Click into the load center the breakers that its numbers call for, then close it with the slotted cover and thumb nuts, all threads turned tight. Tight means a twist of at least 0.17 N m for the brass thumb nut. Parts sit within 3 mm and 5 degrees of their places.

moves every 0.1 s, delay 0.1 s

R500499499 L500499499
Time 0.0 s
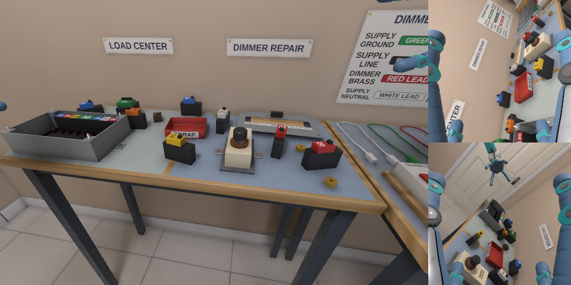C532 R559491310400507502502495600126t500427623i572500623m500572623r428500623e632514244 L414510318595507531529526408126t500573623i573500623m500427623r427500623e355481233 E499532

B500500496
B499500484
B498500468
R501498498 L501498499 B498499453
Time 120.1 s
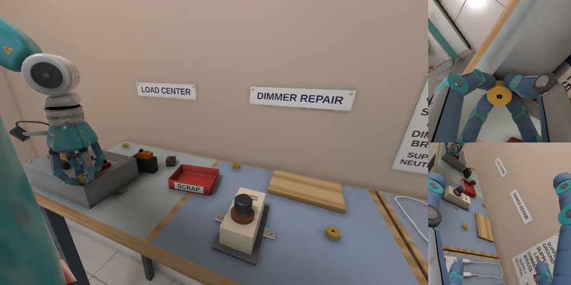C521 R602495236437507577577495564126t500427623i572500623m500572623r428500623e600518138 L429556338499600500430500571018t500515622i515500622m500484622r484500622e385450312 E548522

L500500499499557499500
L500500500499557500500
L501500500499557500500
L501500499499557500500e501500502
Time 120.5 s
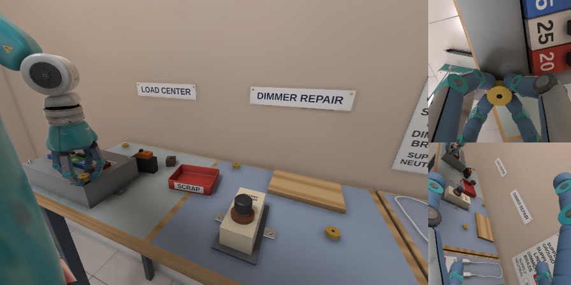C521 R602495236437507577577495564126t500427623i572500623m500572623r428500623e600518138 L429556338500600500506500600018t500515622i515500622m500484622r484500622e386449313 E548522

L500500499500557500500
L500500499500556500500
L500500499499557500500
L500500500499558500500
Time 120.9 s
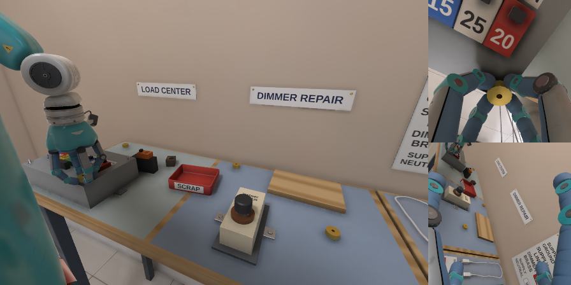C521 R602495236437507577577495564126t500427623i572500623m500572623r428500623e600518138 L429556338499600501578500562018t500515622i515500622m500484622r484500622e387448314 E548522

L500500500499557499500e501500501
L500500499499557500500
L500500500499557500500
L500500500499557500500i484500492m499517491
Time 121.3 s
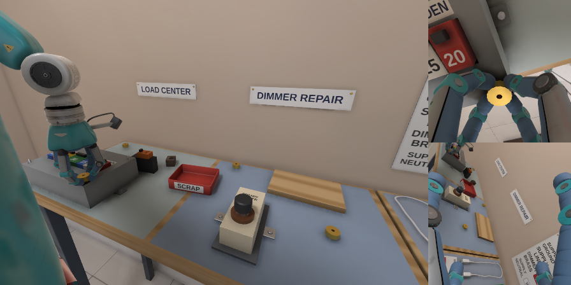C521 R602495236437507577577495564126t500427623i572500623m500572623r428500623e600518138 L429555338500600500598500482018t500515622i515500622m500484622r484500622e387448314 E548522

L500500500500557500500e500500501
L500500500500556500500m499517491
L500500500499557500500m499517491
L500500500499558500500m499517491
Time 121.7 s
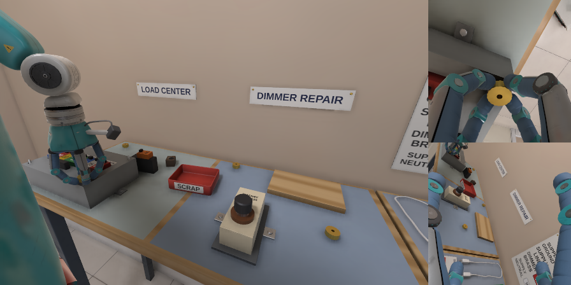C521 R602495236437507577577495564126t500427623i572500623m500572623r428500623e600518138 L429556338500600500553501415018t500515622i515500622m500484622r484500622e388447314 E548522

L500500500499557500500m499517491
L500500500499557499500m499517491e500501500
L500500500499557499500m499517491
L500499500500556500500m499517491
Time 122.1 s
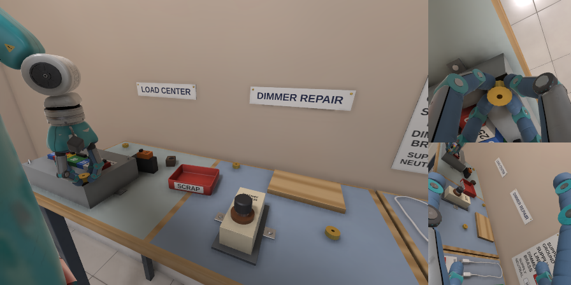C521 R602495236437507577577495564126t500427623i572500623m500572623r428500623e600518138 L429555338500600500471500404018t500515622i515500622m500484622r484500622e388447314 E548522

L500500500500553500500m499517491
L500500500500534500500m499517491
Lm499517491
L501500500500502500500i484501492m499517491r517501491
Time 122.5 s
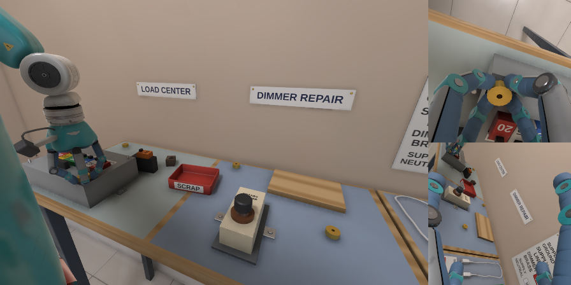C521 R602495236437507577577495564126t500427623i572500623m500572623r428500623e600518138 L429555338500600500421500438018t500515622i515500622m500484622r484500622e388446315 E548522

Li484501492m499517491r517501491
Lt500490495i488501494m499513494r513500494
Lt500497498i496500498m500504498r505500498
L500500500500497500500t500501500i501500500m500499500r499500500
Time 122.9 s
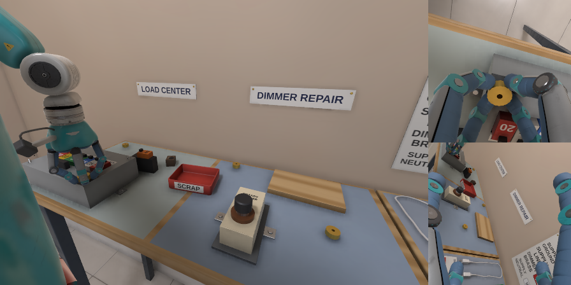C521 R602495236437507577577495564126t500427623i572500623m500572623r428500623e600518138 L429555338500600500421500439019t500516622i516500622m500483622r483500622e388446315 E548522

L500499500500491500500t500502500i502500500m500498500r498500500
L500499500500483500500t500503500i503500500m500497500r497500500
L500499500500466500500t500504500i504500500m500496500r496500500
L500499500500450500500t500506500i506500500m500495500r495500500e497503499
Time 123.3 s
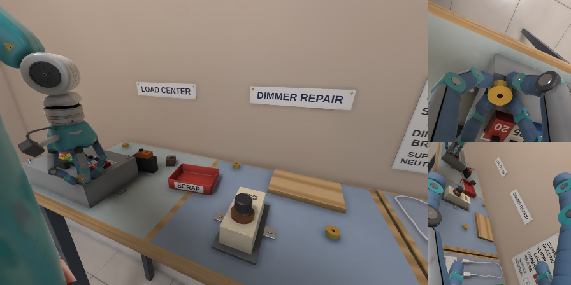C521 R602495236437507577577495564126t500427623i572500623m500572623r428500623e600518138 L429555338500600500441500419025t500519623i519500622m500481622r480500622e389446315 E548522

L499499500500442500500m500496501
L499498500501441500500i503500501m500497501
L499499499501441500500i502500501r498500501
L500499499501441500500e498502498
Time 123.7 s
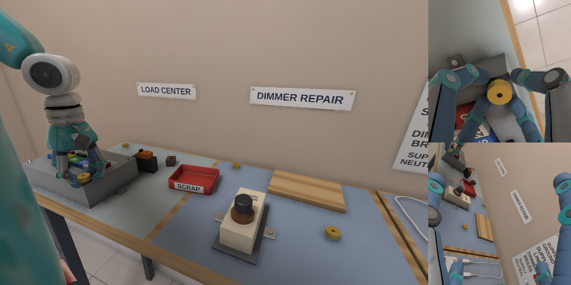C521 R602495236437507577577495564126t500427623i572500623m500572623r428500623e600518138 L429556338500600500525500403034t500524623i524500623m500477623r477500623e388447314 E548522

L500499500500441500500m500499500
L500499500501440500500
L499499500501440500500
L500499500500441500500e498503499
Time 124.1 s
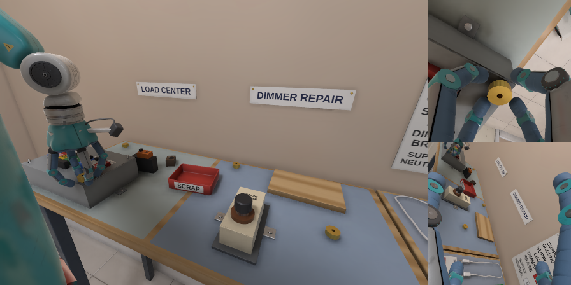C521 R602495236437507577577495564126t500427623i572500623m500572623r428500623e600518138 L429555338500600500591500458035t500524623i524500623m500476623r476500623e387447314 E548522

L500499500500441500500
L499499500501441500500
L499499499501441500500
L500499499500440500500e498503499
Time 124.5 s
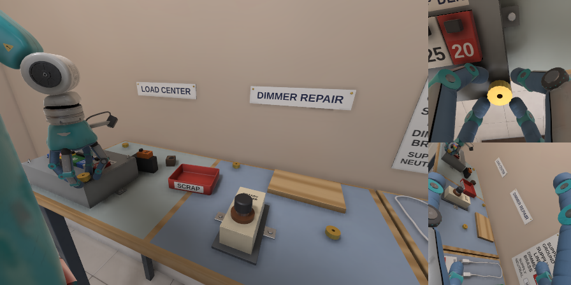C521 R602495236437507577577495564126t500427623i572500623m500572623r428500623e600518138 L429555338500600500590500543035t500524623i524500623m500476623r476500623e387448313 E548522

L500499500500440500500
L500499501501441500500
L500499500501441501500
L500499499500441500500e498503499
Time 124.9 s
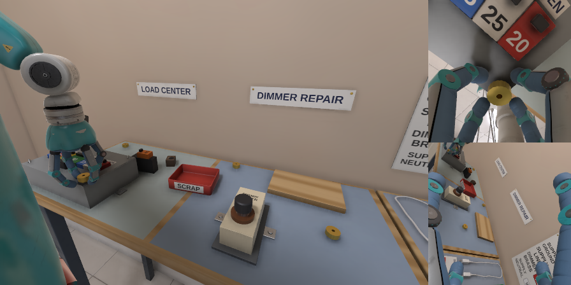C521 R602495236437507577577495564126t500427623i572500623m500572623r428500623e600518138 L429555338500600500523500597035t500524623i524500623m500476623r476500623e386448313 E548522

L499499499500441500500
L499498500501441500500
L500499500501441500500e499503499
L500499500500440500500
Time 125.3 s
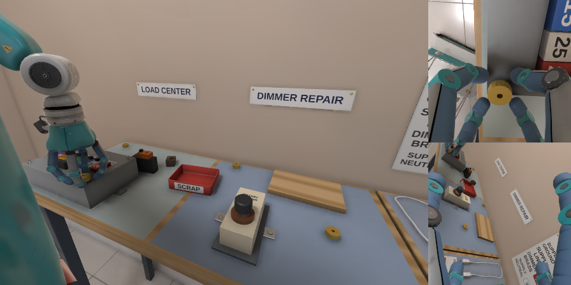C521 R602495236437507577577495564126t500427623i572500623m500572623r428500623e600518138 L429556338500600501439500579035t500524623i524500623m500476623r476500623e385450312 E548522

L500499500500441500500
L500499500500444500500e498503499
L500499499500457500500
L499499500500473500500
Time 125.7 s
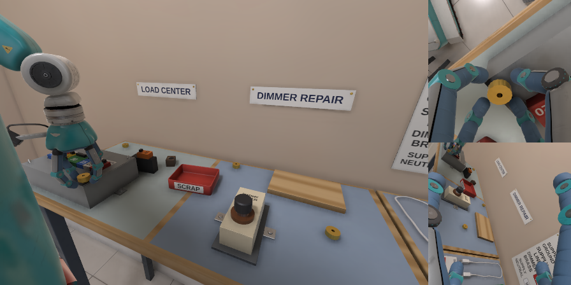C521 R602495236437507577577495564126t500427623i572500623m500572623r428500623e600518138 L429556338500600500401500513035t500524623i524500623m500476623r476500623e385451312 E548522

L499499500500480500500
L500499500500481500500
L500499499500482500500
L500499499500482500500e494508495
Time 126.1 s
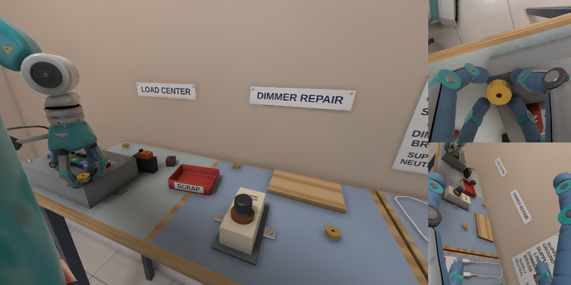C521 R602495236437507577577495564126t500427623i572500623m500572623r428500623e600518138 L429556338500600500401500484035t500524623i524500623m500476623r476500623e385451312 E548522

L500499500500487500500e492512493
hold
hold
hold
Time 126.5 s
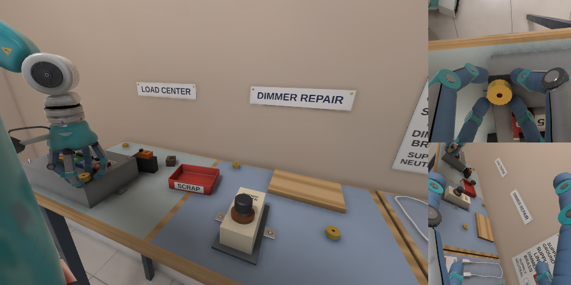C521 R602495236437507577577495564126t500427623i572500623m500572623r428500623e600518138 L429555338500600500404500472035t500524623i524500623m500476623r476500623e382453310 E548522

L500499499500501500500t500495501i495500500m500505500r506500500
L499499499500502500500t500491501
L499499500500503500500t500496500i495500500m500505500r506500500
L500499500500505500500t500495500i494500500m500505500r506500500
L500499500500512500500t500498499i499500499m500501499r502500499
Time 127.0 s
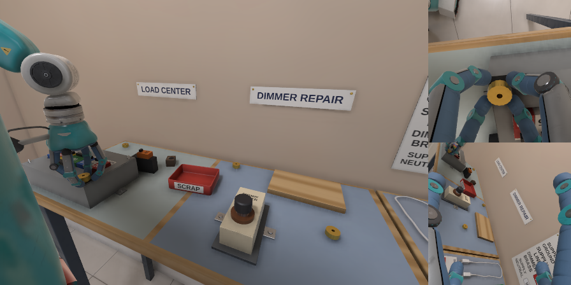C521 R602495236437507577577495564126t500427623i572500623m500572623r428500623e600518138 L429555338500600500403500476024t500518623i520500623m500481623r481500623e383453310 E548522

L500499500500521500500t500494498i494500497m500505498r506500497e504494504
L500499500500537500500t500491496i489500494m500511495r511500494
L500499499500551500500t500488494i485500492m500516492r516500492
L500498499500556500500t500493496i491500496m500510495r510500495
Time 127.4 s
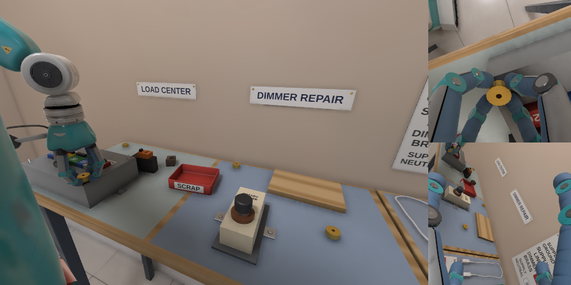C521 R602495236437507577577495564126t500427623i572500623m500572623r428500623e600518138 L429555338500600500404500529019t500515623i516500622m500483622r484500622e384451311 E548522

L500498500499558500500m500509496e500499501
L500498499499558500500r509500496
L500498499500558500500
L500498499500559500500
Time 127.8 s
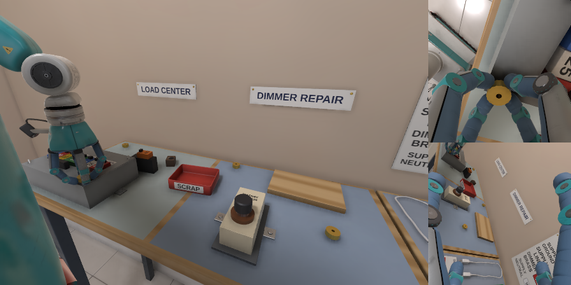C521 R602495236437507577577495564126t500427623i572500623m500572623r428500623e600518138 L429556338500600500450500587019t500516622i516500622m500483622r484500622e385450312 E548522

L500498499499558500500t500492496i491500496m500510495r510500495e500499500
L500498499499558500500t500493497m500509496r509500496
L500498499499558500500t500491496i490500496m500510495r511500495
L499498499500558500500t500492497i492500497m500509496r509500496
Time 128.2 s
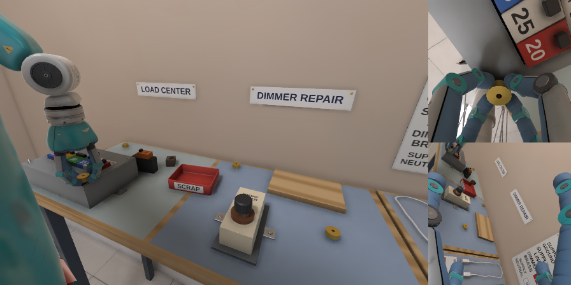C521 R602495236437507577577495564126t500427623i572500623m500572623r428500623e600518138 L429556338500600500535500594019t500516623i516500622m500483622r484500622e386449313 E548522

L499498500500558499500e500499499
L499498500499559499500i491500496
L499498500499558500500
L499498500500558500500e501499500
